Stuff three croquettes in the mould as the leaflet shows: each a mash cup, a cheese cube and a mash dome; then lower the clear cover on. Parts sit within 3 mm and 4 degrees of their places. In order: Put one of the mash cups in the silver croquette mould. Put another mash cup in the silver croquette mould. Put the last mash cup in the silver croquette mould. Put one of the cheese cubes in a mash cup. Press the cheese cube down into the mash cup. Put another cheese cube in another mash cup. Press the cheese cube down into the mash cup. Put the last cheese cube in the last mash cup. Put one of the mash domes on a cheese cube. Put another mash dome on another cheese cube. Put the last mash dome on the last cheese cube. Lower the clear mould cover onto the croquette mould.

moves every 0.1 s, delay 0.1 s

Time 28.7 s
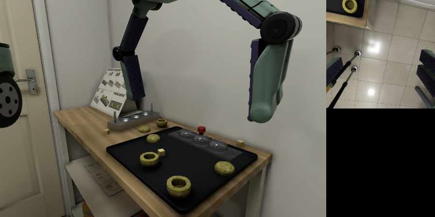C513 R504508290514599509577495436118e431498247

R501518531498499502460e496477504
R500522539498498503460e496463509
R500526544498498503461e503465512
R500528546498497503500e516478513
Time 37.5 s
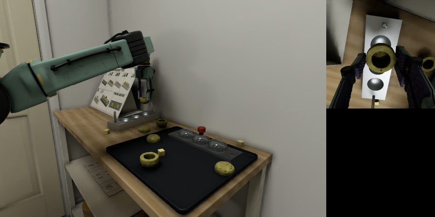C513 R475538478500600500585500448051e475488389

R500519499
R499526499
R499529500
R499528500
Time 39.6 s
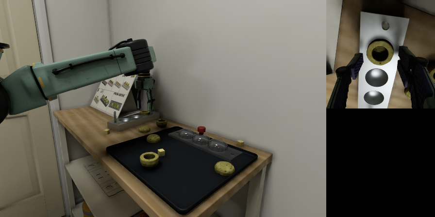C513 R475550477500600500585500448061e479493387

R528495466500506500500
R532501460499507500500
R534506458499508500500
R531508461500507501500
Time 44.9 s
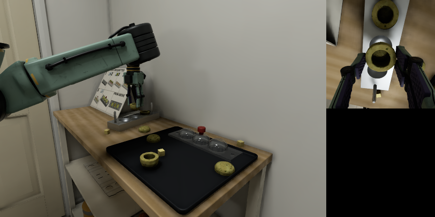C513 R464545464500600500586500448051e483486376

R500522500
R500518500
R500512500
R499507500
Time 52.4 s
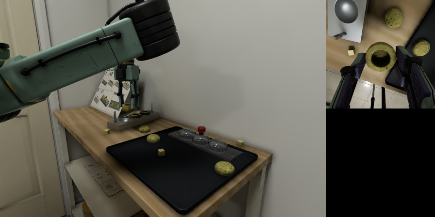C513 R463536428499600499591500458051e493483341

R480500547
R482501541
R485503533
R491505521
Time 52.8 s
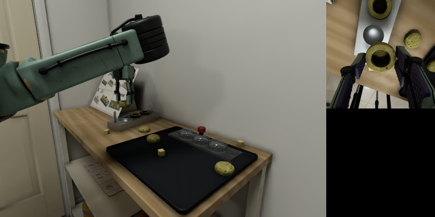C513 R455536446500600499591500460051e489484361

R495506512501499500500
R499504505
hold
hold
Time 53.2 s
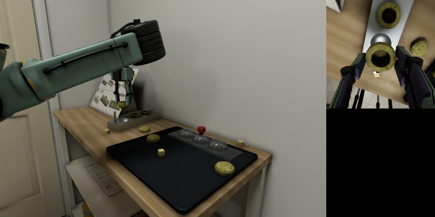C513 R454538451500600500592500460051e487485368

hold
hold
R500504500
R500510500
R500519500
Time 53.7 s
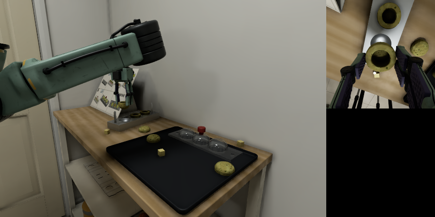C513 R454538451500600500592500460051e487485368

R500526501
R500529501
R500528500
R500522500
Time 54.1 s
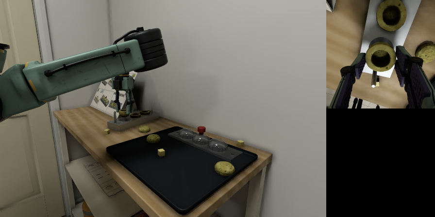C513 R453549451500600500592500460051e489490368

R500517499
R500511500
R500507500
hold
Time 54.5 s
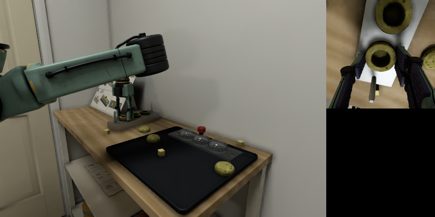C513 R454556451500600500592500460051e490493368

R500501500500500500509
hold
hold
hold
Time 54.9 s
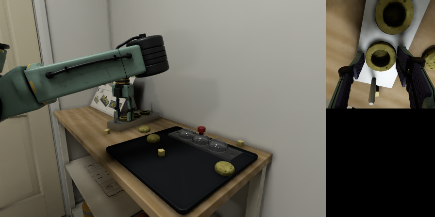C513 R454556451500600500592500460059e490493368

hold
hold
R500494500
R500486500
R500473499
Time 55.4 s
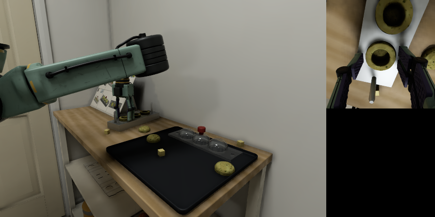C513 R454555451500600500592500460060e490493368

R498465497
R494465488
R488473477500499499468
R482484463e506491478
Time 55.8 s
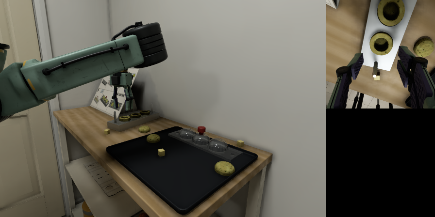C513 R452542448500600500592500460060e488487366

R477496456500498500500e509497475
R478512457e509502477
R482524466499498501500
R488533477
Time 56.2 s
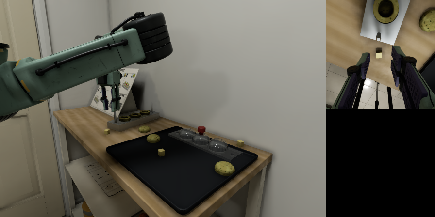C513 R444541434501600501593500462037e491484357

R494534488499499500500
R497528494
R498517498
R499508499
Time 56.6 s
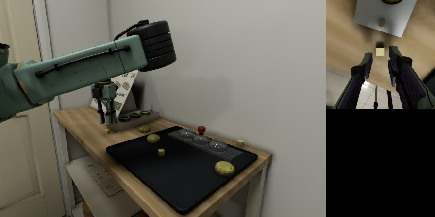C513 R440555427501600500593499464028e493489354

R500502500
hold
hold
R501504500500499501500
R501508500
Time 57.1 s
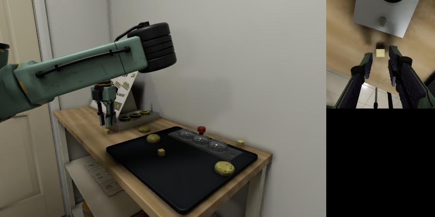C513 R440556427501600500593499464028e493490355

R500511500
R500511501
R500510501
R500507500
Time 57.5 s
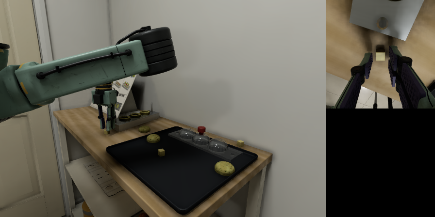C513 R440560427500600500593500465028e494492355

hold
hold
R500500500500499500487
hold
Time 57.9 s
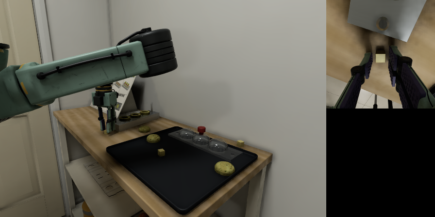C513 R440561427500600500594500465028e494493355

R500500500500500500500
hold
hold
hold
R500494500
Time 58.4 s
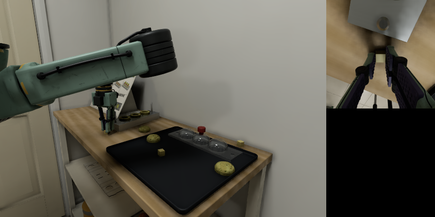C513 R440561427500600500594500465017e494493355

R501486500
R504475501
R509467504500501500500
R521465511500504500500
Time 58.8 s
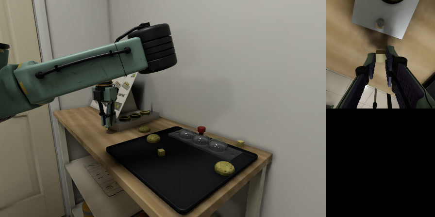C513 R441554427500600500594500465017e494490354

R532469518500506500500
R540477525500508500500
R543483531500508500500
R541489537500508500500
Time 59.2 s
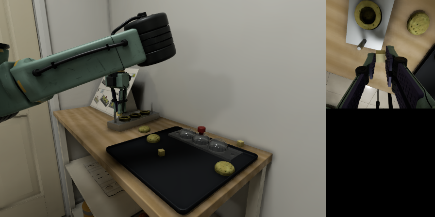C513 R455542435499600500590501456017e493486352

R538492543500509499500
R531494548500509499500
R525496551500508499500
R517498553500508499500
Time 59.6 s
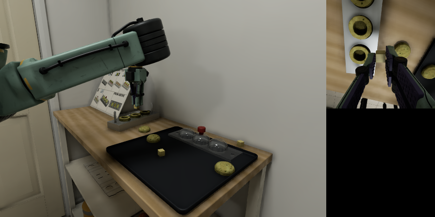C513 R470539452499600499584501446017e490486362

R511500554501508499500
R505501549501506499500
R502504540
R500506528501501498500
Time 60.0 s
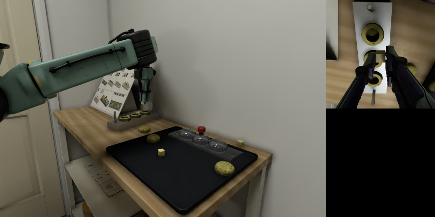C513 R475539472498600499579501438017e481488381

R499507516
R499504507
hold
R500501501
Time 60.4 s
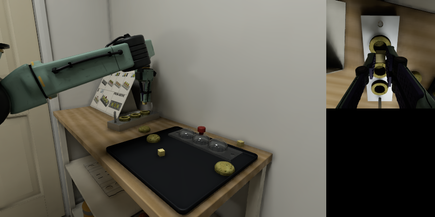C513 R475540478500600499578500438017e476490389

R500501500501500500500
hold
R500500500
hold
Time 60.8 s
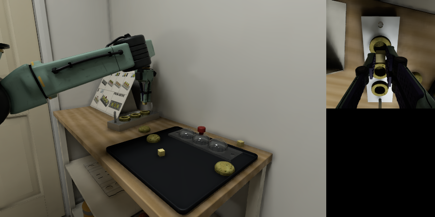C513 R475541478500600500578500438017e477490388

R499503500
R500507500
R500514500
R500519501
R500521501
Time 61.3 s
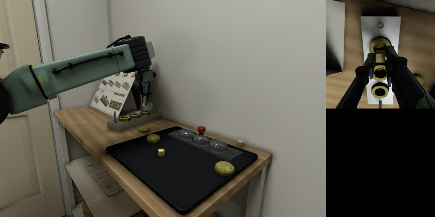C513 R475544478500600500578500438017e477492388

R500519500500501500500
R500516500
R500512500
R500508500
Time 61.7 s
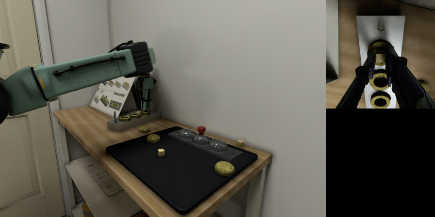C513 R475551478500600500578500437017e478495388

R500504500
R500502500
hold
hold
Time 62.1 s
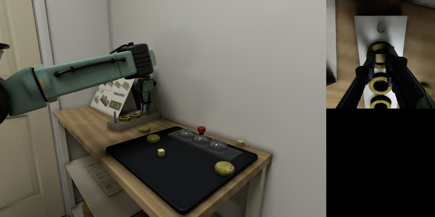C513 R475554478500600500578500437017e479496388

R500500500500500500503
hold
hold
hold
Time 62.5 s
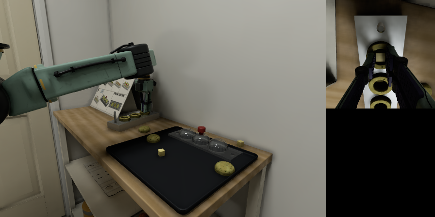C513 R475554478500600500578500437020e479496388

hold
hold
R500494500
R500488499
R502482492
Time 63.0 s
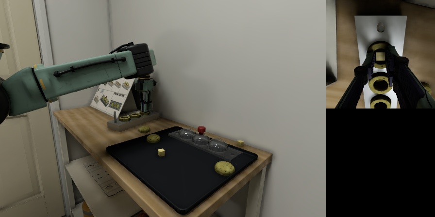C513 R475552478500600500578500437020e479496388

R505482482500501500508
R509485468500503500500
R512491456500505500500e526493459
R514495449500506501500
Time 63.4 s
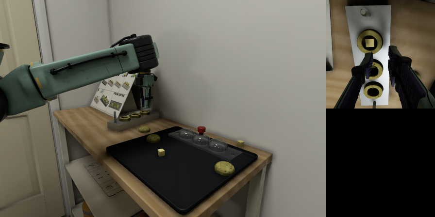C513 R477546471500600500577500436027e482492381

R515499446499507501500
R515501447499508501500
R514503447499508501500
R515504445499509500500
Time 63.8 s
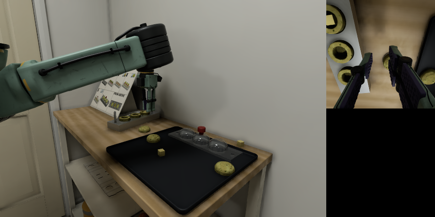C513 R482545447500600501569500428028e492489360

R515503446499508500500
R514503448499508501500
R515504446499508501500
R515505446499508501500
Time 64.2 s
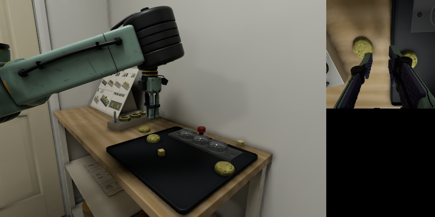C513 R487547425500600501560500420028e495488337

R515505445499508500500
R514505447499508500500
R514505448499508500500e492505448
R514507448499507501500
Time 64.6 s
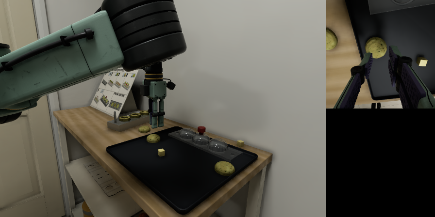C513 R492549403501600500551500414028e493487315

R514508449499506501500
R512509457500504501500
R509509466500502500500
R506509477499501500500
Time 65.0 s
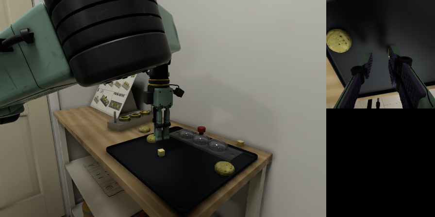C513 R496552383500600501544501410028e487491295

R504508487
R501506495
hold
R500500500
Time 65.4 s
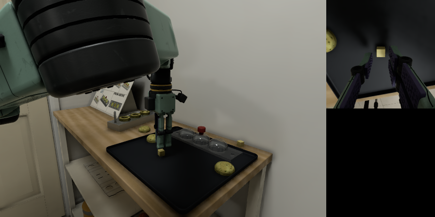C513 R497555378500600500544500410028e485492289

hold
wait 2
R500504500
R500507500
R500511500
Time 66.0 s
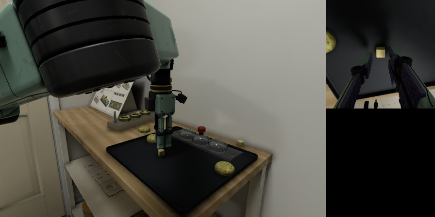C513 R497556378500600500544500410028e485493289

R500512500
R500510500
R500506500
hold
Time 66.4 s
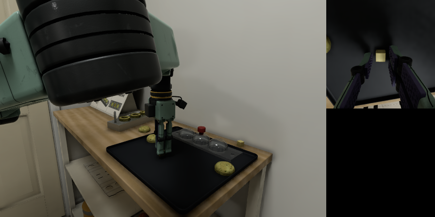C513 R498560378500600500544500410028e485494289

hold
hold
R500500500500500500487
hold
hold
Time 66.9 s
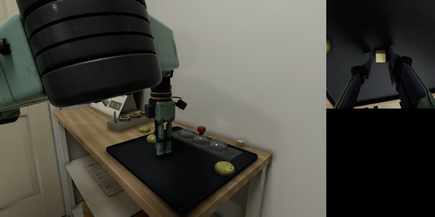C513 R497560378500600500544500410027e485495289

hold
hold
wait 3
R500493500
R500486500
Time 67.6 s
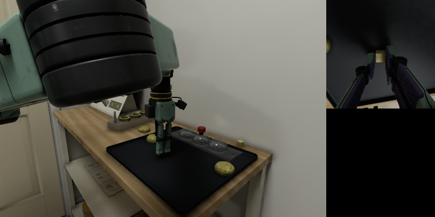C513 R497560378500600500544500410017e485495289

R499475504
R496468509500499500500
R490467523500497500500
R485472536500494500500
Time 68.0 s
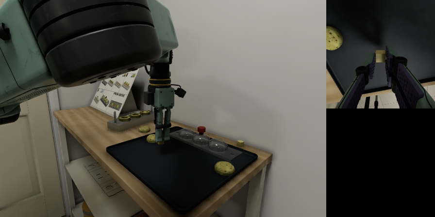C513 R497549381500600500545500410017e485490291

R480479547500492500500
R478485551500491500500
R477490553500491500500
R477492553500491500500
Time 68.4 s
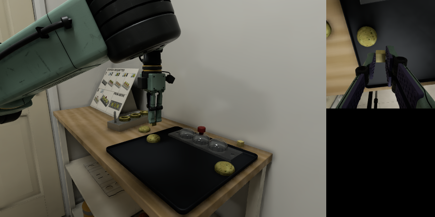C513 R489541400500600500554500416017e490484307

R477495553501491500500e506499555
R477496553501491500500e503502555
R477498553501491500500
R477498554501491500500
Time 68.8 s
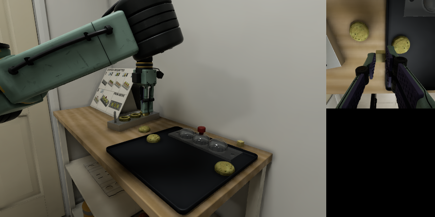C513 R481539423500600499565500424017e494483331

R477498553501491500500
R478498552501491499500
R478499552501492499500
R479500551501493500500
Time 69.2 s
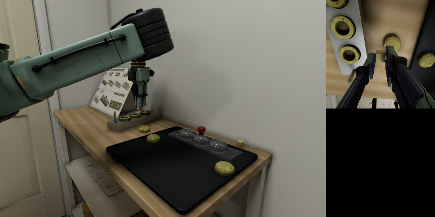C513 R473538442500600499573500432017e491483354

R481502544501495500500
R485504536501497500500
R490506525
R495507514
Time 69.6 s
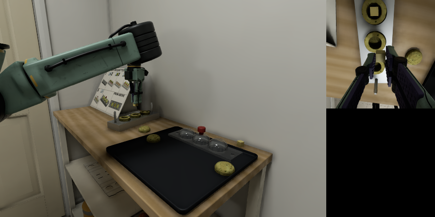C513 R465539462500600499578500438017e485485373

R499505505
hold
R501500500
hold
